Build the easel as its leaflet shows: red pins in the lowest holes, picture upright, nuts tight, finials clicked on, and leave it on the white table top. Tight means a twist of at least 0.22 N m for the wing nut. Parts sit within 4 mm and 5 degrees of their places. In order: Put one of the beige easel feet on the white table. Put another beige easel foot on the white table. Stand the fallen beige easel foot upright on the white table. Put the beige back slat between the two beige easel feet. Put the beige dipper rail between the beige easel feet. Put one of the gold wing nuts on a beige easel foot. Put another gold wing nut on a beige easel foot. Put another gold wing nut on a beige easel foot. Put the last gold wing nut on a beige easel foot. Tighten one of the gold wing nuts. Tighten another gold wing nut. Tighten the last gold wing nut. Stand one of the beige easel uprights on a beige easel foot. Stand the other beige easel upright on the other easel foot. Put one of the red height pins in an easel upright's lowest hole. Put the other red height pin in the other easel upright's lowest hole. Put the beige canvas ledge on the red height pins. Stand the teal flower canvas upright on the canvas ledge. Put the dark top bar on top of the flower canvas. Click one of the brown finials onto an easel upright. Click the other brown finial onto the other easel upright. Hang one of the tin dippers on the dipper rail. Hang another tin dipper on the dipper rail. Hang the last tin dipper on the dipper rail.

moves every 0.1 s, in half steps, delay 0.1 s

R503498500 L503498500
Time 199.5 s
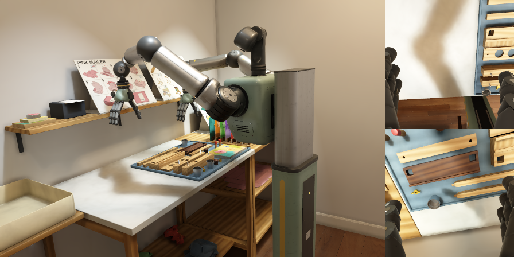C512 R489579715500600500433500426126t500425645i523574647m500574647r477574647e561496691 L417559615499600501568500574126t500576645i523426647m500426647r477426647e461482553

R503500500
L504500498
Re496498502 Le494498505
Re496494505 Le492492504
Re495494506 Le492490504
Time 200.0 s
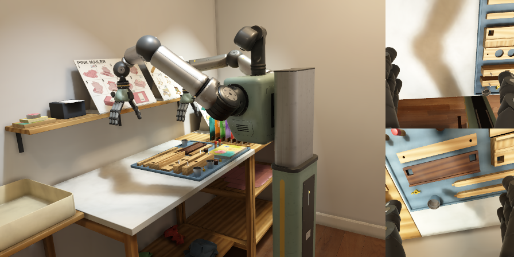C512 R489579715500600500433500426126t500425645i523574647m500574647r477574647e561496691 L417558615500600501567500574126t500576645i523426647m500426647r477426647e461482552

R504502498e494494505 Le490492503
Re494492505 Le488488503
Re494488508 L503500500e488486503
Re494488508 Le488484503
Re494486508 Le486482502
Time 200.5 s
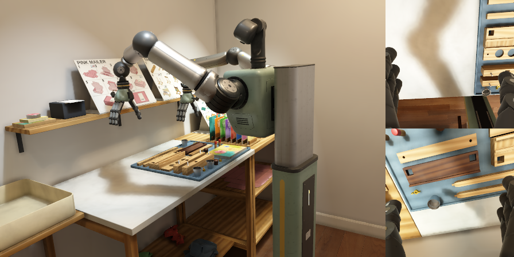C512 R489579715500600500433500426126t500425645i523574647m500574647r477574647e561492694 L417559615500600500567500574126t500576645i523426647m500426647r477426647e458476551

Re492484507 Le486482502
Re492486507 Le485482503
Re492486507 Le486480505
Re492486507 Le488480506
Re491486506 Le488480506
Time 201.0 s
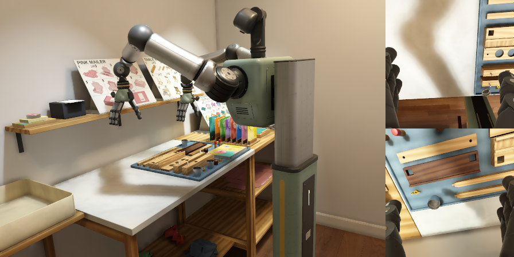C512 R489579715500600500433500426126t500425645i523574647m500574647r477574647e560486696 L417559615500600500568500574126t500576645i523426647m500426647r477426647e454470550

Re491486506 Le488480506
Re489486504 L504498498e487480507
Re490484503 Le487480507
Re489484502 Le488480509
Re489486502 Le490480510
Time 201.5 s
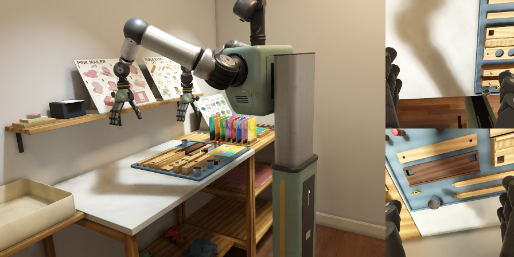C512 R489579715500600500433500426126t500425645i523574647m500574647r477574647e559481698 L417559615500600501568500574126t500576645i523426647m500426647r477426647e451464550

Re489488502 Le490482510
Re490488500 Le490484510
R504498498e490492500 L504498498e493488510
Re491494498 Le496490509
Re491496498 Le496492509
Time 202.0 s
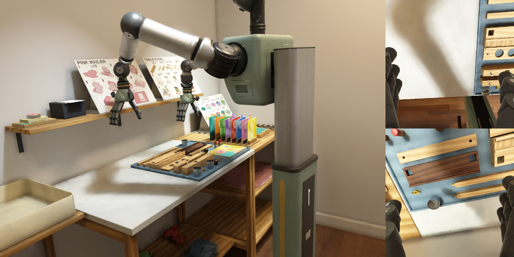C512 R489579715500600500433500426126t500425645i523574647m500574647r477574647e558478699 L417559615500600501567500574126t500576645i523426647m500426647r477426647e449460551

R503496500
R503496500e492498497 L503494500e498496509
Le498498509
L503496500
hold
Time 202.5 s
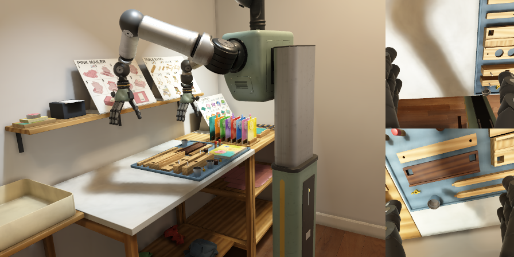C512 R489579715500600500433500426126t500425645i523574647m500574647r477574647e557476699 L417559615500600501567500574126t500576645i523426647m500426647r477426647e448458551

hold
R505498496
R518498486
R532496474
R541496466
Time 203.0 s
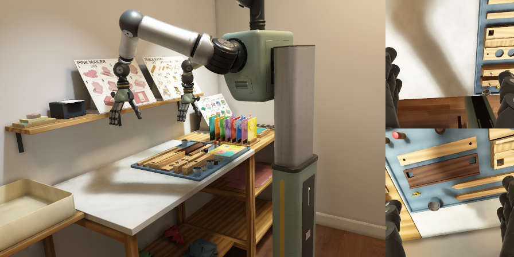C512 R492579712500600500433500426126t500425645i523574647m500574647r477574647e561475701 L417559615500600501567500574126t500576645i523426647m500426647r477426647e448458551

R541496463
R535498471
R523500480
hold
R504498495
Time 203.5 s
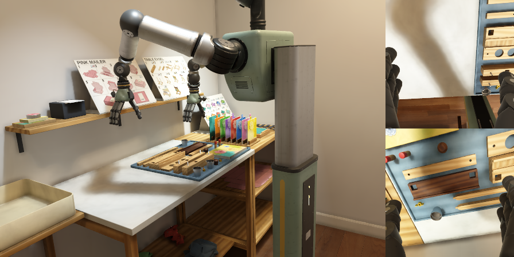C512 R500579706500600500433500426126t500425645i523574647m500574647r477574647e567473704 L417559615500600501567500574126t500576645i523426647m500426647r477426647e448458551

hold
hold
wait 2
R504498501
R506498499
hold
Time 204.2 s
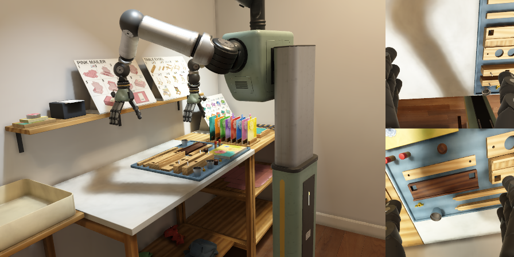C512 R500579706500600500433500426126t500425645i523574647m500574647r477574647e568473705 L417559615500600501567500574126t500576645i523426647m500426647r477426647e448458551

hold
hold
R503498500 B500501503
B500504513
B501508527
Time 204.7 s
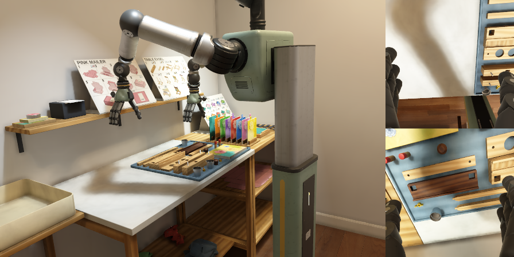C512 R498579704500600500434500425126t500425645i523574647m500574647r477574647e565473704 L417558613499600500566500575126t500576645i523426647m500426647r477426647e448458548

R499496494 B501512540
B501515552
B501518562
B501521569
B501521571
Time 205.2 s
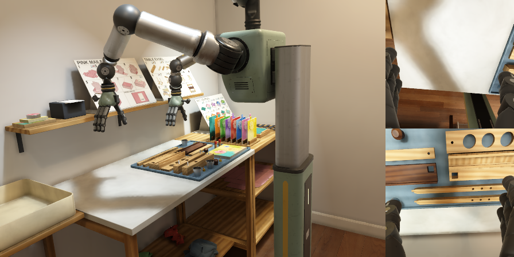C512 R470579682500600500449500414126t500425645i523574647m500574647r477574647e541473696 L407559577499600500552500586126t500576645i523426647m500426647r477426647e449458524

B501521572
B501521571
B501520566
B501517559
B501514548
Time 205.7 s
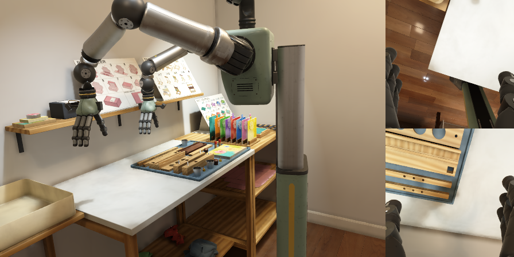C512 R437578637500600500475500403126t500425645i523574647m500574647r477574647e497473668 L405559518499600501526499597126t500576645i523426647m500426647r477426647e462458476

B501511538
B500507524
hold
hold
hold
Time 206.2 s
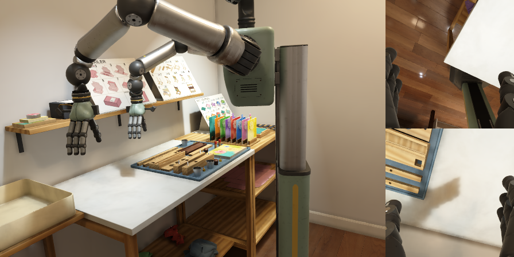C512 R430578624500600500482500402126t500425645i523574647m500574647r477574647e488473659 L408559503499600501518500598126t500576645i523426647m500426647r477426647e468458465

hold
hold
hold
hold
hold
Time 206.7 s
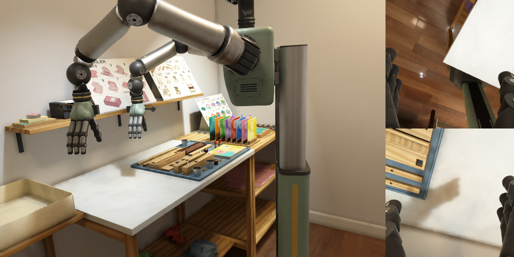C512 R430578624500600500482500402126t500425645i523574647m500574647r477574647e488473659 L407559503499600500518500598126t500576645i523426647m500426647r477426647e468458465

hold
hold
R521508509500490500500t500501500i500499500m500499500r500499500 L517502491500488500500e501514486
R542516514500478500500t500505500i500495500m500495500r500495500 L533510477500472500500e507532458
R563526523500466500500t500508500i500492500m500492500r500492500e526514545 L550516460500456500500e517546435
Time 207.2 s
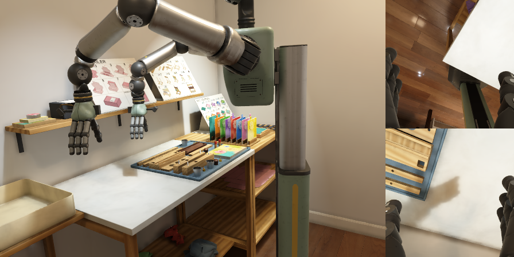C512 R434581626500600500490500400126t500427645i523571647m500571647r477571647e490473662 L410560501499600500508500600126t500576645i523426647m500426647r477426647e469461460

R581534529500456500500t500510500i500490500m500490500r500490500e536524558 L562518449500444500500e529542426
R595542537500450500500t500510500i500490500m500490500r500490500e543524563 L571520443500436500500e540532428
R601546539500446500500t500508499i500490499m500490499r500490499e552532567 L574520443500434500500
R601546539500446500500t500507499i500490499m500490499r500490499e556538565 L575524441498434499500
R601546539498446499500t500506500i500489500m500489500r500489500e561548562 L575526441498432499500
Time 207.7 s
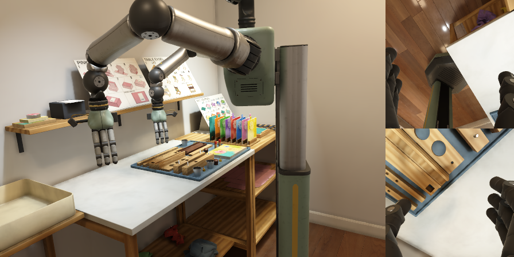C512 R459592635500600500537500407097t500440645i523555646m500555646r477555646e504481680 L429566486499600500451499587126t500576645i523426647m500426647r477426647e482471439

R598546540498444499500t500506500i500489500m500489500r500489500e569560561 L573524440498432499500
R600548541500444500500t500508500i500489500m500489500r500489500e575550557 L573524440500432500500
R593546536500450500500t500509500i500489500m500489500r500489500e570546546 L571522443500434500500
R583544530500454500500t500510499i500489500m500489500r500489500 L567520448498438499500
R560546523500466500500t500510499i500488500m500488500r500488500 L556518457498448499500
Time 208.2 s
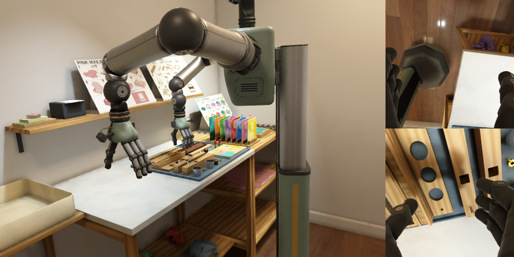C512 R484605645500600500576500435071t500450645i523539647m500539647r477539647e523494694 L448573470499600500409499542126t500576645i523426647m500426647r477426647e501482423

R536546515500480500500t500510500i500495500m500495500r500495500e523528510 L544514466500460500500
R518540509500490500500t500510500i500495500m500495500r500495500e510528503 L529510475501472498500
R508530506t500510500i500496500m500496500r500496500e502526497 L521506483498482499500
R503514502500498500500t500511500e500516497 L510502493498492499500
Rt500507499i500496499m500496499r500496499 L506500499
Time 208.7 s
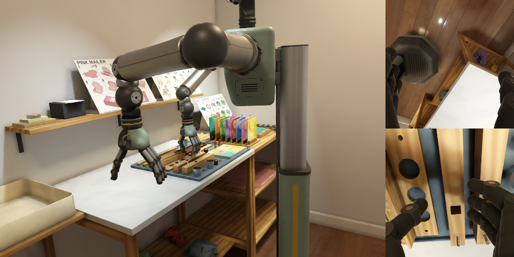C512 R489614647500600500583500444050t500463645i523530647m500530647r477530647e527499695 L455576463500600500402500519126t500576645i523426647m500426647r477426647e509489418

Rt500501500i500499500m500499500r500499500
Rt500501500
Rt500505499i500498500m500498500r500498500
Rt500515497i500493499m500493499r500493499
R501498498t500502500i500501500m500501500r500501500 L503496500
R500500497
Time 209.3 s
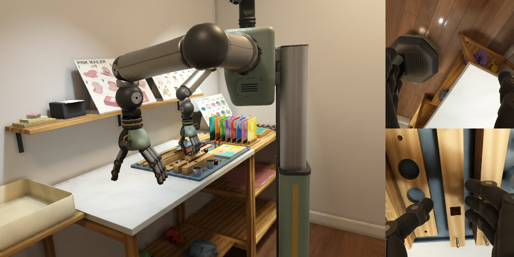C512 R489614647500600500583500444033t500474643i523525646m500525646r477525646e527500696 L455576463500600500402500518126t500576645i523426647m500426647r477426647e510489418

hold
Rt500497501
R502498501
hold
R503506500
R506520499502500501500
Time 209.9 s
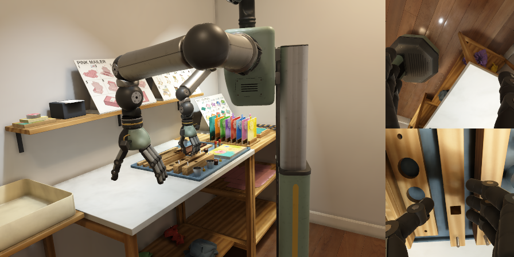C512 R489615647500600500583500444042t500470645i523529646m500529646r477529646e527500695 L455575463500600500402500518126t500576645i523426647m500426647r477426647e510489418

R507530500
R506530499
R502524501499500502500
R498518503
R496510505
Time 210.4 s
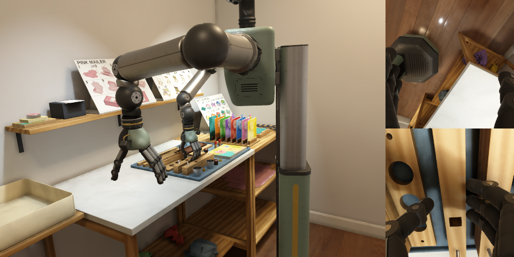C512 R489622647499600500583501444042t500470645i523529646m500529646r477529646e526504694 L455576463500600500402500518126t500576645i523426647m500426647r477426647e510489418

R498504503
Rr500499500
Rm500499500
hold
Rt500503500i500497500m500497500r500497500
Rt500505500i500495500m500495500r500495500
hold
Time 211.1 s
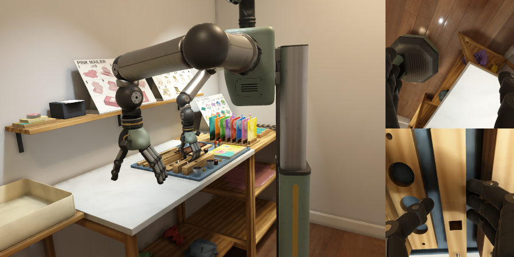C512 R489623647499600500583501444040t500471645i523528646m500528646r477528646e525504694 L455576463500600500402500518126t500576645i523426647m500426647r477426647e510489418

Rt500505500i500495500m500495500r500495500
Rt500505500i500495500m500495500r500495500
Rt500505500i500495500m500495500r500495500
Rt500499500i500499500m500499500r500500499
Rt500511496i500495498m500495498r500495498
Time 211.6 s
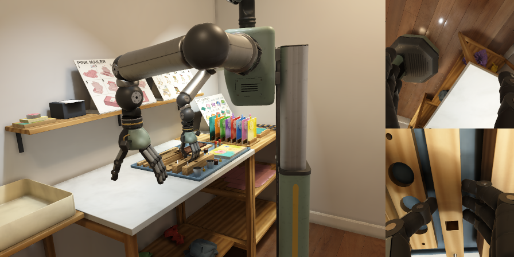C512 R489623647499600500583501444029t500476645i523522646m500523647r477523646e525504694 L455576463500600500402500518126t500576645i523426647m500426647r477426647e510489418

Rt500523490i500489496m500489496r500489496
Rt500531485i500484495m500484495r500484495
Rm500484495r500484495
Ri500484495
R503484500
R503462500t500528487
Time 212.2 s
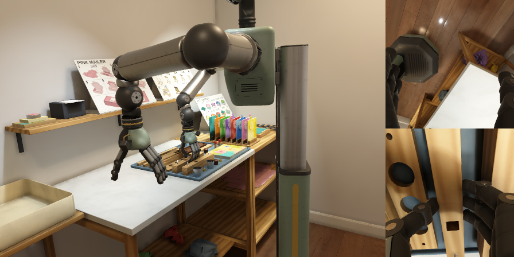C512 R489622647499600500583501444026t500479644i523522646m500522646r477522646e526504694 L455576463500600500402500518126t500576645i523426647m500426647r477426647e510489418

R500438500
R500420497500502500500
R477422487500510500500e488462499
R439442468500522500500e443470476
R409458451500532500500
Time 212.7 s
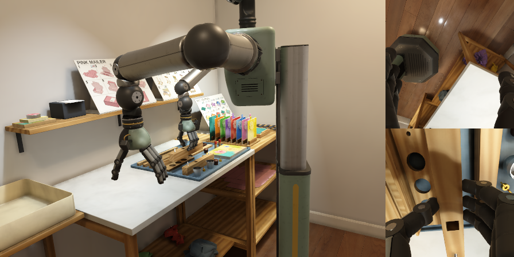C512 R483604644499600500578501437026t500479644i523522646m500522646r477522646e524496694 L456575463500600500402500518126t500576645i523426647m500426647r477426647e510489418

R395468443500538500500
R396476435500540500500
R404480424500542500500
R416484413500544500500
R424490402499546502500e415508410
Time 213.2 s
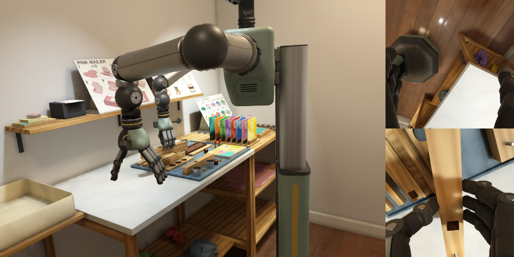C512 R457599627500600500552500414026t500479644i523522646m500522646r477522646e503495681 L455576463500600500402500518126t500576645i523426647m500426647r477426647e510489418

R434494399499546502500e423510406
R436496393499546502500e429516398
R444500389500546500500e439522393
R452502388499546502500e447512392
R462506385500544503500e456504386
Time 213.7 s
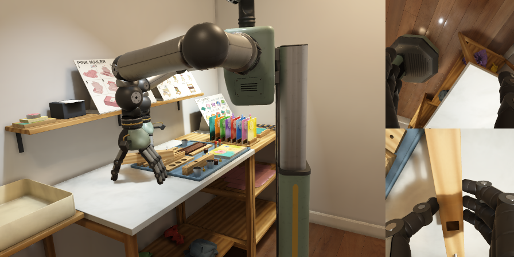C512 R438599595500600500506500400026t500479644i523522646m500522646r477522646e481499648 L455576463500600500402500518126t500576645i523426647m500426647r477426647e510489418

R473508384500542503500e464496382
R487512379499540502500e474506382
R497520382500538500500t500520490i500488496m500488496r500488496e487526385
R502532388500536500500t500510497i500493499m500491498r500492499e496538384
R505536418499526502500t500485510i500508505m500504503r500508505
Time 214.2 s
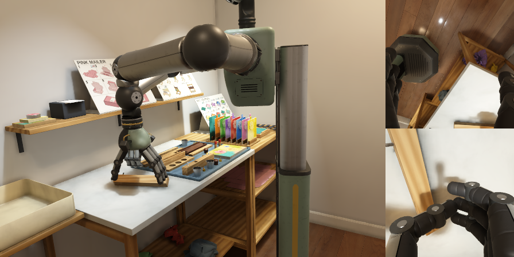C512 R434604562500600500469501405000t500501635i523504641m500512644r477505641e475503616 L455576463500600500402500518126t500576645i523426647m500426647r477426647e510489418

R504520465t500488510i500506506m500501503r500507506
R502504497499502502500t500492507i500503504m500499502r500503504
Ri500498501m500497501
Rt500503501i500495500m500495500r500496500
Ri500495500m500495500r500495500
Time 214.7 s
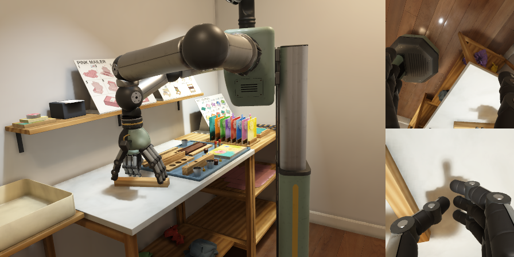C512 R434607557500600500464500407003t500491645i523509647m500512647r477510647e475506612 L455575463500600500402500519126t500576645i523426647m500426647r477426647e510489418

Rt500498500i500501500m500498500r500500501
R513498513500494500500t500493500i500506500m500503500r500505500
R527498533500486500500t500490500i500510500m500507500r500509500
R546498558500474500500t500488500i500511500m500510500r500511500
R562498580500464500500t500488500i500512500m500512500r500512500
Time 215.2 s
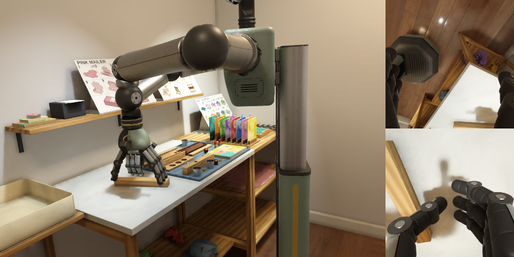C512 R439607564500600500475500403013t500484645i523515647m500515647r477515647e475505621 L455576463500600500402500518126t500576645i523426647m500426647r477426647e510489418

R574498591500460500500t500487500i500512500m500512500r500512500
R578498595500456500500t500489500i500511500m500511500r500510500e521480604
R580498596500454500500t500492500i500507500r500507500e526474598
R580498596500454500500
R580500599501454498500
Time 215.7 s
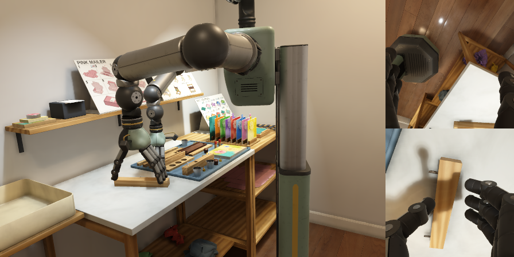C512 R460607590499600500516500401041t500470645i523529647m500529647r477528647e482499651 L455576463500600500402500518126t500576645i523426647m500426647r477426647e510489418

R579500598501456498500
R580500599501456498500
R579498598500456500500e563478589
R579498598500454500500
R582500598501454498500
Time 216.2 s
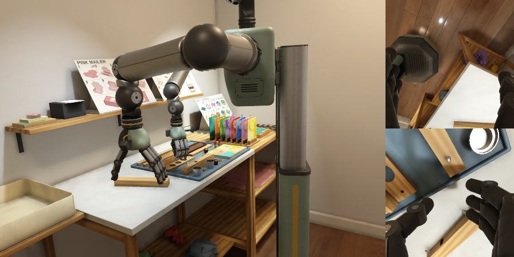C512 R481607616498600500556501417042t500469645i523529647m500529647r477529647e499495676 L455576463500600500402500518126t500576645i523426647m500426647r477426647e510489418

R577502594501456498500e602510588
R572502590500458500500e618520583
R563514576500464500500e605526560
R546528558501474498500e575526537
R527532533501484498500e540518520
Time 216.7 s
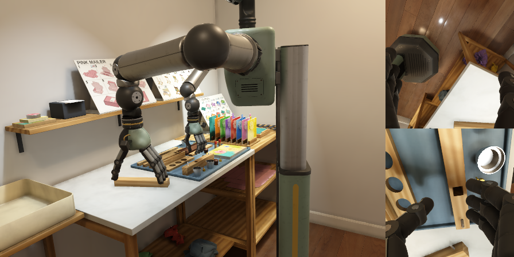C512 R498610638499600500581500441042t500469645i523529647m500529647r477529647e526499695 L456575463500600500402500518126t500576645i523426647m500426647r477426647e510489418

R511528516500492500500e512512501
R504520505
hold
R503500500
hold
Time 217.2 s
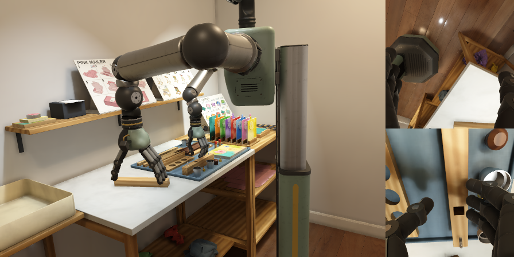C512 R499615640499600500583500444042t500469645i523529647m500529647r477529647e528501696 L455576463500600500402500518126t500576645i523426647m500426647r477426647e510489418

hold
R507510498502500501500
R513524493e500526497
R512532494e504534498
R506530499
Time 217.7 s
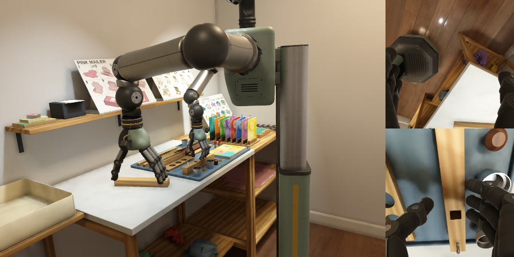C512 R501619639499600500583501444042t500469645i523529647m500529647r477529647e528505695 L455576463500600500402500518126t500576645i523426647m500426647r477426647e510489418

R499524504
R494516508
R492508507
hold
R499500502m500499500
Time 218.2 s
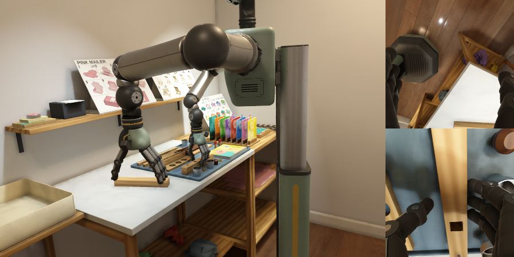C512 R500623640499600500583501444043t500469645i523530647m500530647r477530647e528507695 L455575463500600500402500518126t500576645i523426647m500426647r477426647e510489418

hold
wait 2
Rt500503500i500497500m500497500r500497500
Rt500505500i500495500m500494500r500495500
Rt500505500i500495500r500495500
Rt500505500i500495500m500498500r500494500
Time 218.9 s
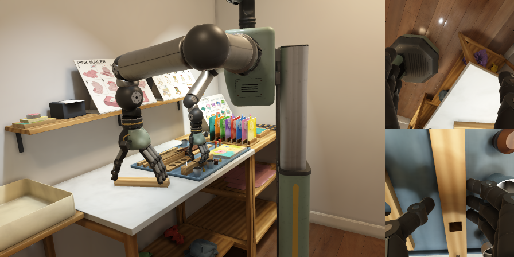C512 R500623640499600500583501444036t500472645i523527647m500526647r477527647e528507695 L455576463500600500402500518126t500576645i523426647m500426647r477426647e510489418

Rt500505500i500495500m500501500r500494500
Rt500505500i500495500r500498500
Rt500501500i500498500
Rt500509497i500496498m500494498r500494498
Rt500520492i500490496m500487496r500488496
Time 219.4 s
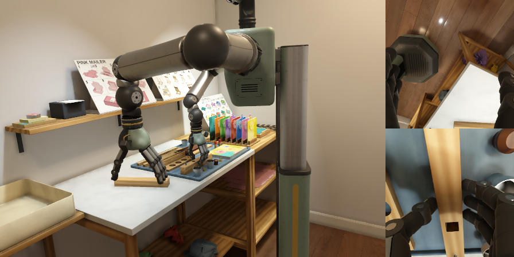C512 R500623640499600500583501444031t500476645i523522647m500525647r477523647e528507695 L455576463500600500402500518126t500576645i523426647m500426647r477426647e510489418

Rt500530485i500484494m500482494r500482493
Ri500483495m500485496r500482494
Rt500529486
R503492500i500483494r500482494
R503470500m500485495
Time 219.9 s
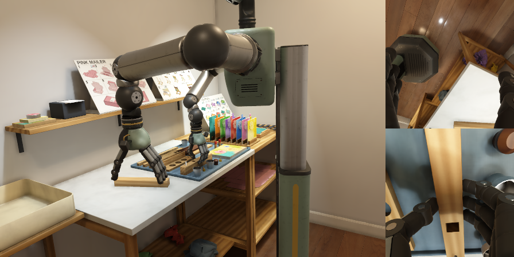C512 R500623640499600500583501444026t500479644i523522646m500522646r477522646e528507695 L455576463500600500402500518126t500576645i523426647m500426647r477426647e510489418

R503444500
R500422497
R491420486500506500500
R465448450500522500500e435480473
R440476417500538500500e387496444
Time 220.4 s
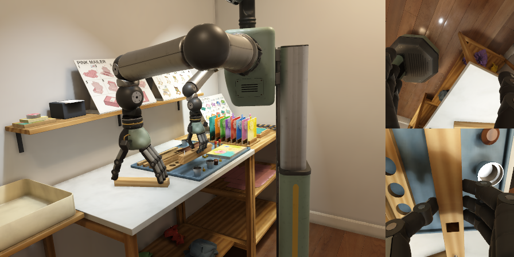C512 R497606635498600500578501438026t500479644i523522646m500522646r477522646e525500694 L456575463500600500402500518126t500576645i523426647m500426647r477426647e510489418

R427492401498544499500e377506424
R423498396498546499500
R426498396500548500500
R429498395499548502500
R429498398499548502500
